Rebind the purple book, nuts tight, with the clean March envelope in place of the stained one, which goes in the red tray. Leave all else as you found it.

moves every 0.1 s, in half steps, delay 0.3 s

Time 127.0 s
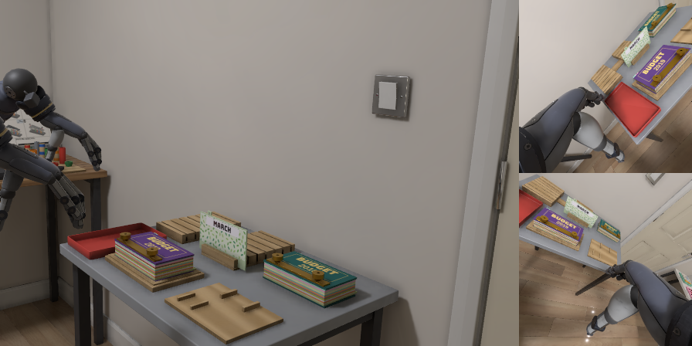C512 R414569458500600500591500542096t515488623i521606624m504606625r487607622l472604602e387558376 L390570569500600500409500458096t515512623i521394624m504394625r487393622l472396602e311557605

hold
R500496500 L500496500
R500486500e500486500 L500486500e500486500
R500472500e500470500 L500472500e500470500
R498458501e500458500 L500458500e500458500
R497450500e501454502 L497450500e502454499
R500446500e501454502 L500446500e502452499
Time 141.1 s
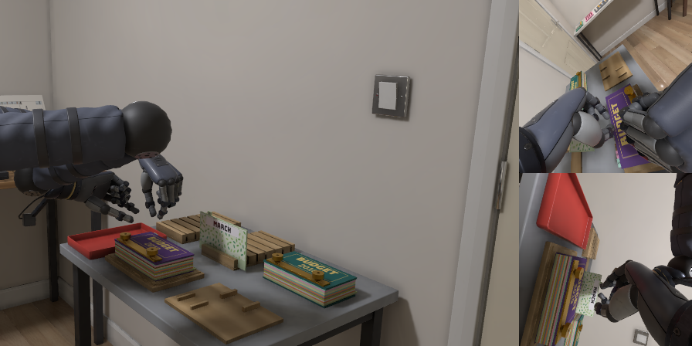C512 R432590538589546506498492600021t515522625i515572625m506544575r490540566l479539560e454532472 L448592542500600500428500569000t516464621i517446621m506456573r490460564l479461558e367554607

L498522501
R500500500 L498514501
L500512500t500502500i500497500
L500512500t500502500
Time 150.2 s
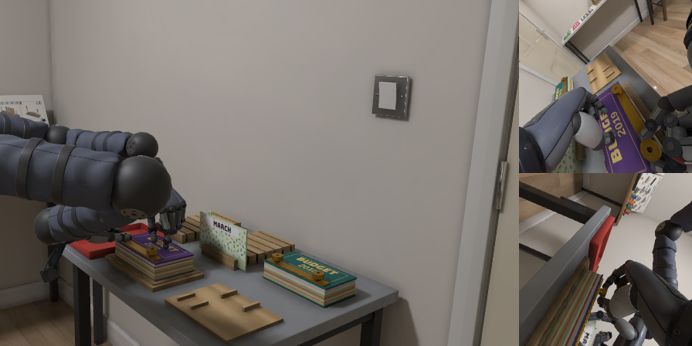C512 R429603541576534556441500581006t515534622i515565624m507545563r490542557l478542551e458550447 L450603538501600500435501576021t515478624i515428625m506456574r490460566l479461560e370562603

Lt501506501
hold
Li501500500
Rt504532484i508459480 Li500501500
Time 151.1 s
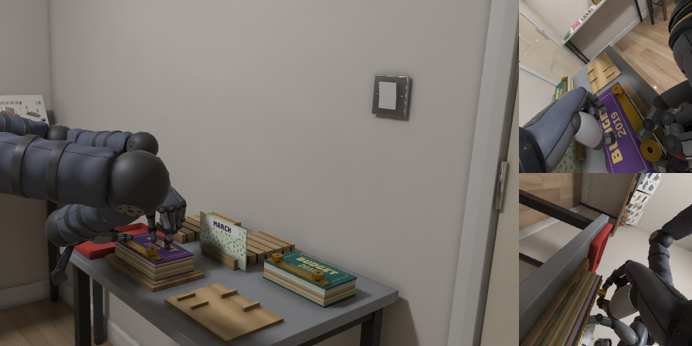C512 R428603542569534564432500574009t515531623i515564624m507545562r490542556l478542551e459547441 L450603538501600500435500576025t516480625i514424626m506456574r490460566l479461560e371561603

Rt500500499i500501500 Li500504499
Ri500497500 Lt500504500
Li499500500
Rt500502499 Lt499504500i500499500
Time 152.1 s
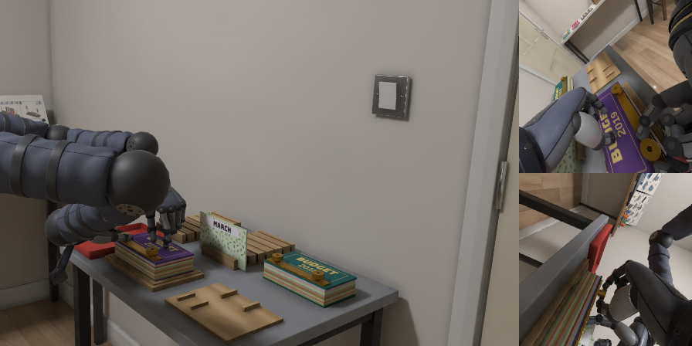C512 R428603542569534564432500574013t515528622i515566624m507545562r490542556l478542551e459547441 L450603538500600500435500576023t515480624i515428625m506456574r490460566l479461560e371561603

R493502511500556500500
R493502511500558500500e472568601 Lt499502500i500498500
R495500509500554500500t501507498e467558595
R494500508500542500500t500496502i500499501m499498512r500498510l501497508 Li500497500
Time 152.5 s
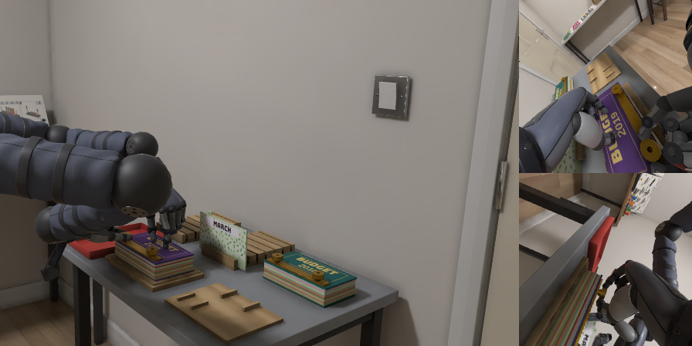C512 R428602542582534547450500587012t516529621i515566624m507545562r490542556l478542551e457555454 L450603538501600500435500576023t515480624i515428625m506456574r490460566l479461560e371561603

R494500505500524500500t500494503 Lt499502501
Ri500498501 Li499497501
Ri500496500m500501503l500500502
Ri500495500
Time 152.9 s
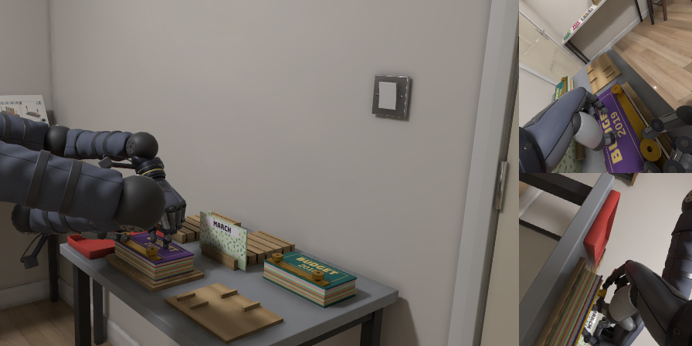C512 R428603543592534519480500598012t515528622i515566625m507544565r490541558l479541553e453563467 L450603538501600500435500576023t515480624i515428625m506456574r490460566l479461560e371561603

Ri500495500
Rt500505499i500496499
Rt502524494i504479492m500500498r500500498l500501498 Li500498500
Rt505543481i508461477m500500497r500500497l500500497
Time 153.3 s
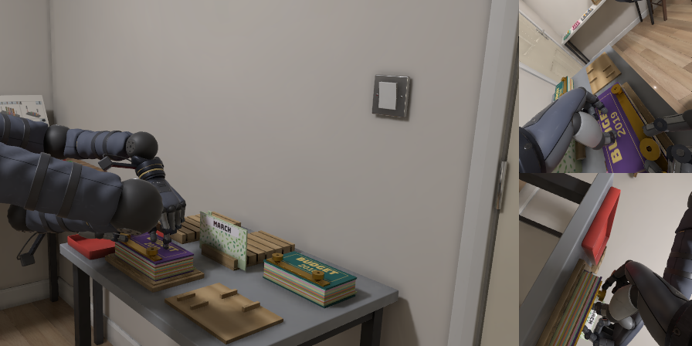C512 R427602543593534515484500599015t515523624i515563626m506544574r490540566l479539559e451564469 L449603538501600500435500576022t515479625i515427626m506456574r490460566l479461560e370561603

Rt509555464i513450458m500500497l501500497
R503502500498498501500i512450458m500500497r500500497l501501497
R503502500498492501500t509553464i513449457m500500497r500500497l501501497
R501500502500486500500t509550466m500500497
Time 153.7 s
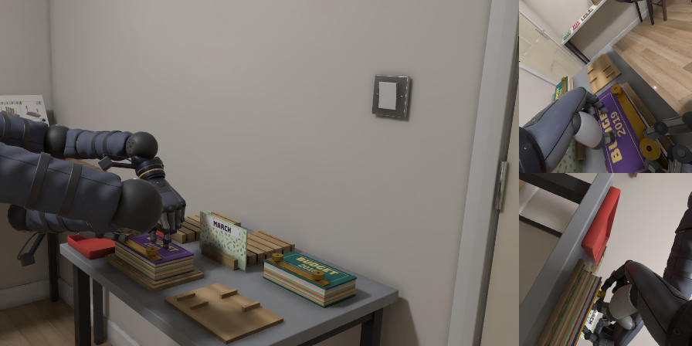C512 R428602543593534515484500599009t515529624i516561625m506544573r490540564l479539558e451564469 L449603538500600500435500576022t515479625i515427626m506456574r490460566l479461560e370561603

R500500503500480500500t508548467i514445457m500500497r500500497l500500498
R500500503500476500500
R500500503501474502500t508546469i515443456m500500497r500501497l500500498
R498500504501474502500e514466467 Lt500501500
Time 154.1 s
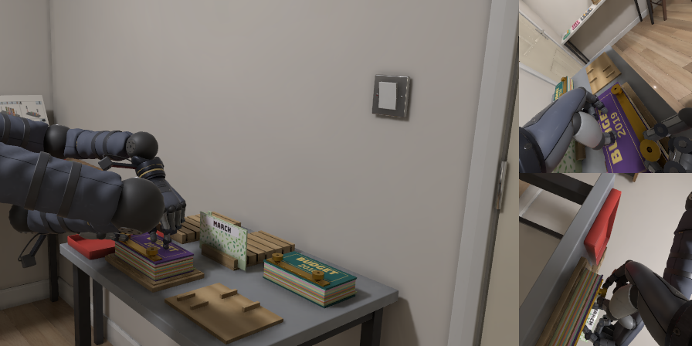C512 R428603542592534521478500598005t516535622i515565624m506544568r490540561l479540554e454562464 L450603538500600500435500576023t515480625i515427626m506456574r490460566l479461560e371561603

R498500504500474500500m500500497r500501498l500501499 Li500498500
R499500506500474500500
R501500504501472502500 Li499498500
R500500503501470502500m500501499r499501499l500501499
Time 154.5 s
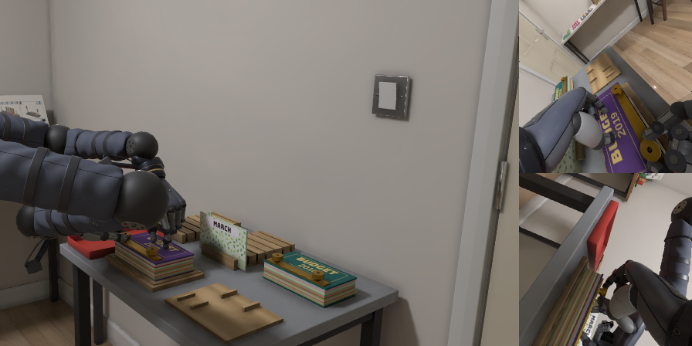C512 R428603541588534534463500593005t515535622i515566624m506544565r490541558l479540552e456557458 L450603538500600500435500576023t515480625i515427626m506456574r490460566l479461560e371561603

R500500503500470500500
R498500504500472500500
R498500504501474502500 Lt500501500
R498500504500480503500 Lt501500500
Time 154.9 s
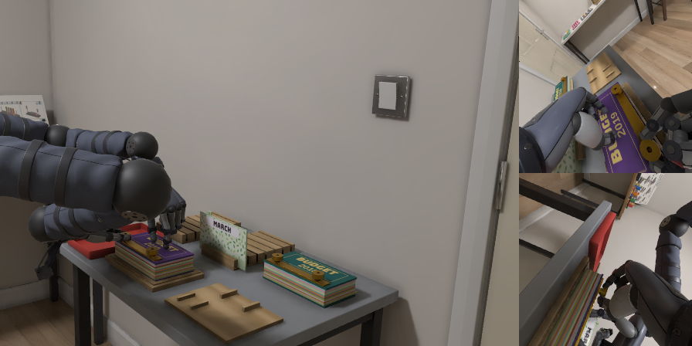C512 R429603541578534552444500583005t515535622i515566624m506545563r490542557l478541551e458550446 L450603538500600500435500576023t515480624i515427625m506456574r490460566l479461560e371561603

R497500505498488501500
Li500498500
hold
Li500499500
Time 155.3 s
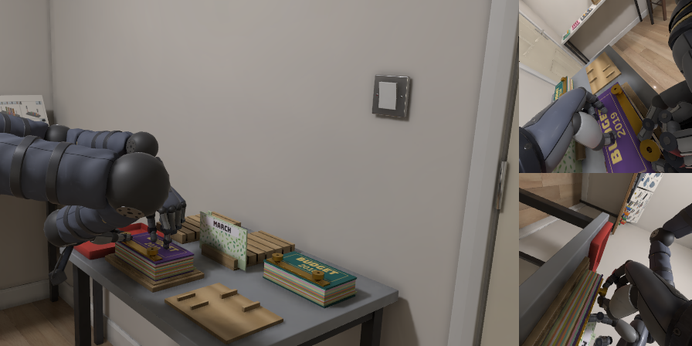C512 R429603541570534563433500574005t515535622i515566624m506545563r490542556l478542551e459547440 L450603538500600500435500576023t514480624i515427625m506456574r490460566l479461560e371561603

Rt504531485i509459480
Rt500506498i501492498 Lt501499500
Rt500499500i500501500
Rt500500499i500504500
Rt501500499i500505500
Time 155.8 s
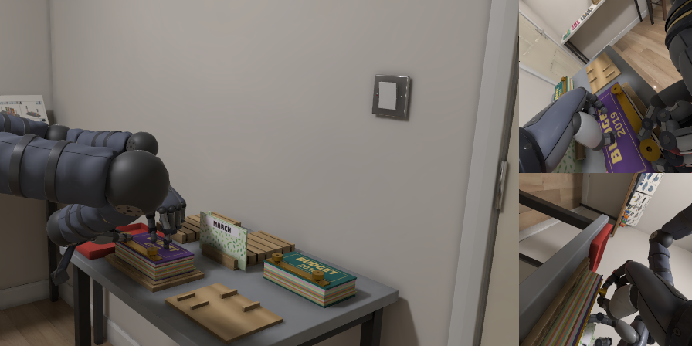C512 R428603542569534564432500573007t515532623i515564624m506545563r490542556l478542551e459547440 L450603538500600500435500576023t515479624i515426625m506456574r490460566l479461560e371561603

Ri500504500 Lt501500501i500501501
Rt500501499i500501500
Ri500497500
Li500501500
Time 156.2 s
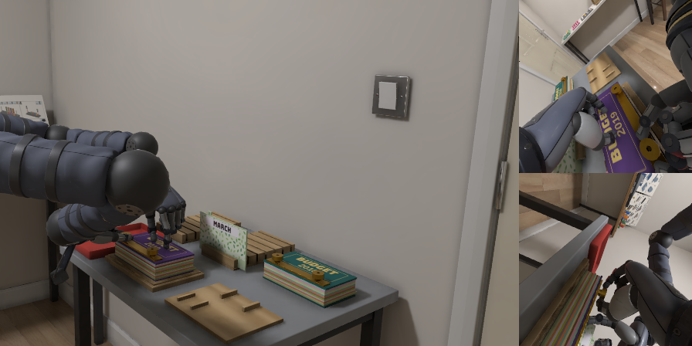C512 R428603542568534564432500573013t516529622i515569624m506545563r490542556l478542551e459547440 L450603538501600500435500576023t515479624i515426625m506456574r490460566l479461560e370561603

Rt500503499
hold
R500500503500508500500t500504499
R497500505500528500500t501505498
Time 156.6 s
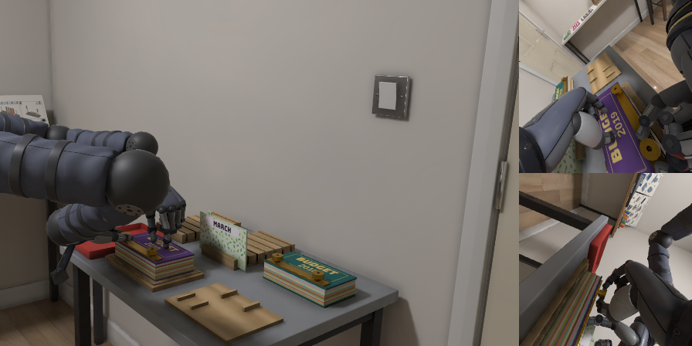C512 R428603542568534564431500573013t515528622i515567624m506545563r490542556l478542551e459547440 L450603538501600500435500576023t515479625i515427626m506456574r490460566l479461560e370561603

R495500509500546500500t501506498 Li500501499
R495500512500556500500t501506497
R493500511500558500500t501507497 Li500502500
R495500509500554500500t501508497 Li500500501
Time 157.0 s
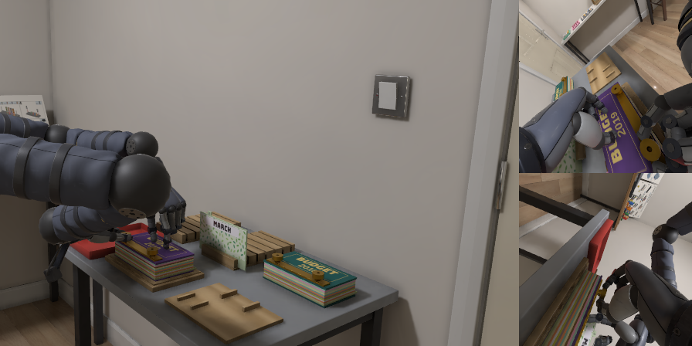C512 R428603542576534555442500581012t516529622i515566624m506545563r490542556l478542551e459549444 L450603538500600500435500576023t515479625i515427626m506456574r490460566l479461560e371561603

R494500508499544498500t500496503i500499501m500499511r500498510l501497509e469548575
R497500505499524498500t499493503e480522545 Li500499500
Ri500498501
Rt500497501i500496500 Lt500501500
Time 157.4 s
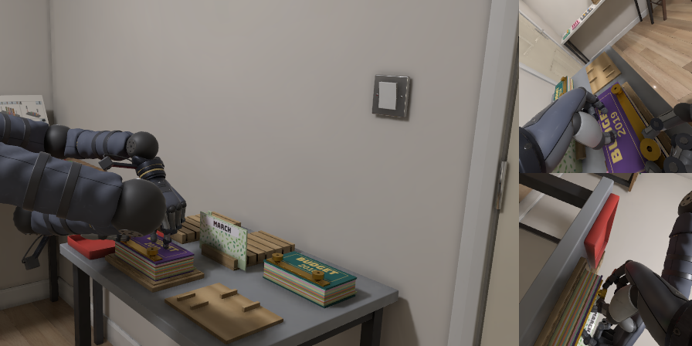C512 R428603543592534518480500598012t515528621i515567625m506544565r490541558l478541553e452565466 L450603538500600500435500576022t515479625i515428626m506456574r490460566l479461560e371561603

Ri500495500
Ri500494500
Rt501511498i502489497r500500499l500501499 Lt500501500
Rt503532490i506470486m500500498r500500497l500501498
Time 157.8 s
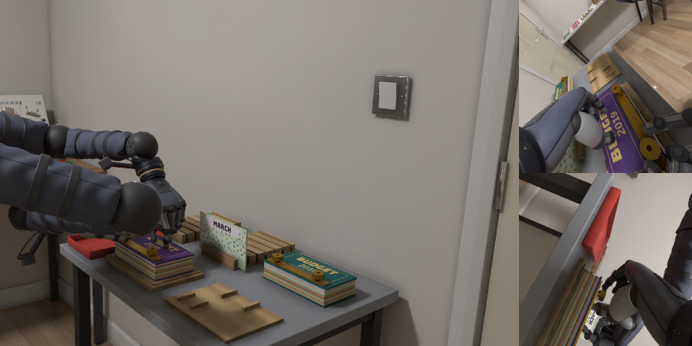C512 R428602543593534515484500599017t515522624i515564626m506544574r490540566l479539560e451565468 L450603538500600500435500576022t515479624i515428625m506456574r490460566l479461560e371561603

Rt506549475i510455469m500500497l501500497
Rt508554465i513451458m500500497r500500497l501500497
R502502499500498500500t508552466m500500497r500500497
R500500500500492500500t509552465i514448457m500500497l501500498
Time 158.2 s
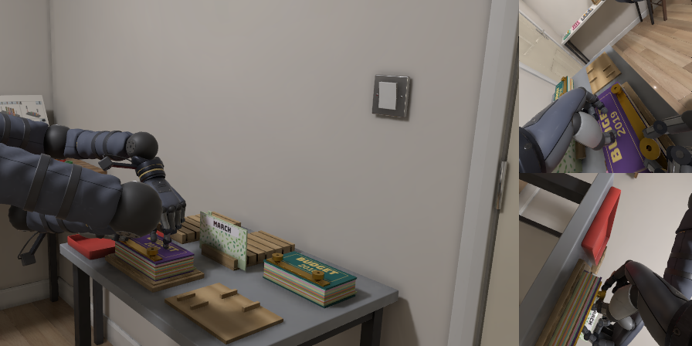C512 R428602543593534515484500599009t515528623i516560625m506544572r490540564l479539558e451565468 L450603538500600500435500576022t515479624i515427625m506456574r490460566l479461560e370561603

R498500501501486502500t508549467m500500497r500500497l500500498 Lt500501500
R498500504501480502500t508547469i515444457m500500497l500500498 Li499498500
R498500504500476500500
R498500504500476500500i515443456m500500497r500501497l500501498
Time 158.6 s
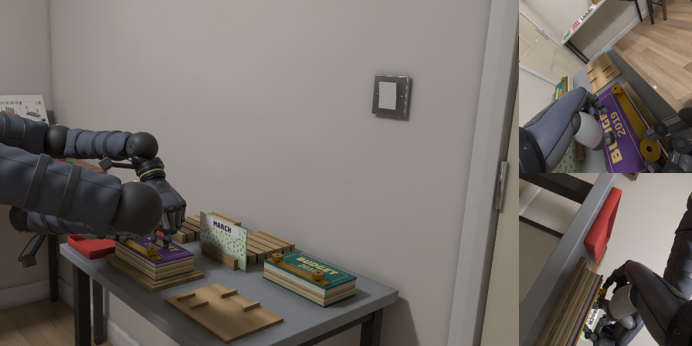C512 R428603542592534518481501598006t516534622i515565624m507544569r490540561l479539555e452565466 L450603538501600500435500576022t515480624i515428625m506456574r490460566l479461560e371561603

R500500503500476500500e514470467 Li500497501
R498500501501474502500m500500497l500501498
R498500504501474502500 Lt501500501
R498500504500472500500m500501498r500501499l500501499
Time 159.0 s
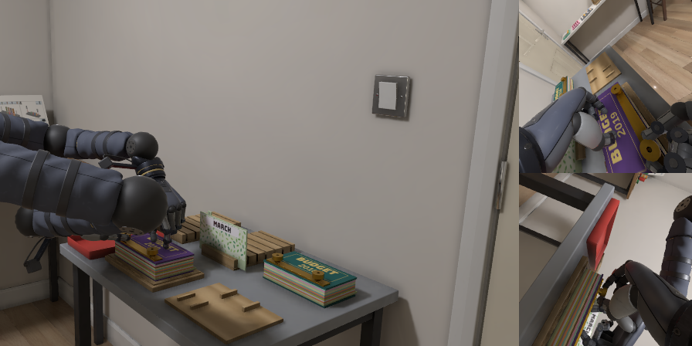C512 R428603542589534532466500594005t515534622i515565624m507544565r490541558l478540553e455561459 L450603538500600500435500576022t515480624i515428625m506456574r490460566l479461560e371561603

R500500503500470500500
R500500503500468503500 Lt500500501i499497501
R500500503500470503500r500502499e504468461
R498500504500474500500
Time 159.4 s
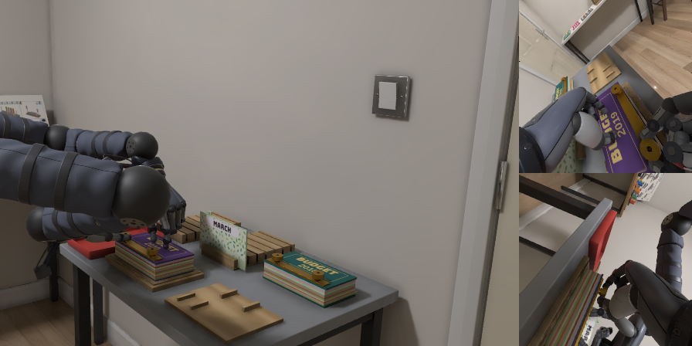C512 R429603542580533550447500585006t516535622i515566624m507545563r490542556l478541551e458553448 L450603538501600500435500576022t515479624i515428625m506456574r490460566l479461560e370561603

R498500504500480500500 Li500496500
Lt501500500
hold
hold
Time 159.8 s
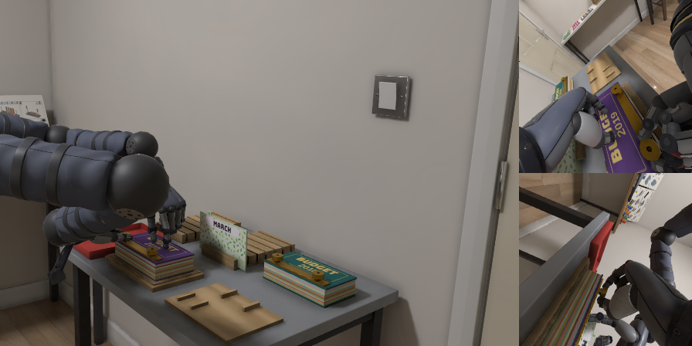C512 R429603541571534562434500575006t515535622i515566624m507545562r490543556l478541551e459548441 L450603538500600500435500576022t515479625i515428626m506456574r490460566l479461560e370561603

Li500498500
Rt504530485i508459479 Lt501500499
Rt500506498i501492498
Rt500499500i500501500 Li500499500
Rt500500499i499504500
Rt501500499i500505500
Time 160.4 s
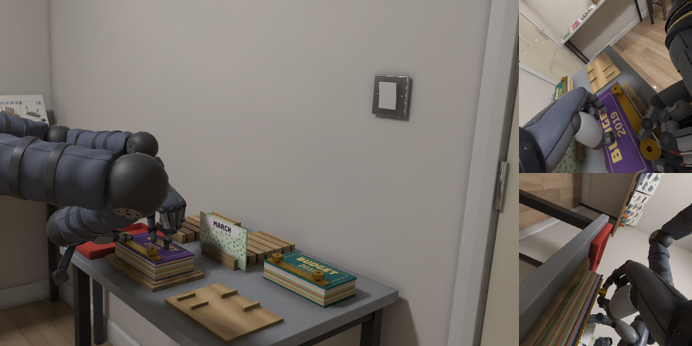C512 R429603542569534564432500573007t515534622i515565624m507545562r490543556l478541551e459548439 L450603538500600500435500576023t515479624i515426625m506456574r490460566l479461560e371561603

Rt500500499 Lt500500501i499501500
Rt500501499i501500500
Ri500497500
Rt500503499 Li500501500
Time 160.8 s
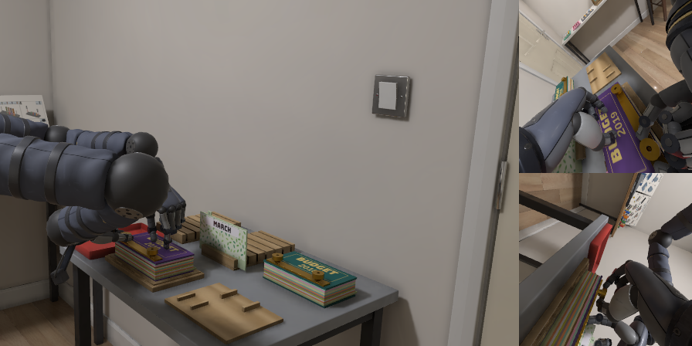C512 R428603542569534564432500573013t515529622i515569624m507545562r490543556l478541551e459548440 L450603538501600500435501576023t515479624i515426625m506456574r490460566l479461560e370562603

Li500502500
Ri500499500 Li501502500
R498500501500508500500t500504499
R497500505500528500500t501505498
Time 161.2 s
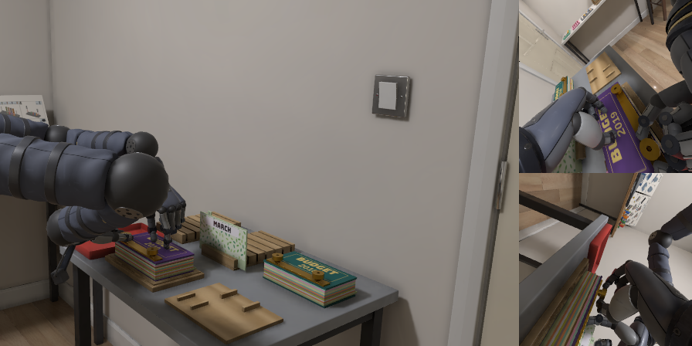C512 R428603542569534564432500573012t515528622i515566624m507545562r490543556l478541551e459548440 L450603538500600500435500576023t515479624i514426625m506456574r490460566l479461560e371561603

R495500509500548500500t501506498e492544584
R493502511500560500500t501507498e481562606 Li500502500
R493502511500562500500t501508497e468570609
R493500511500558500500e462568599
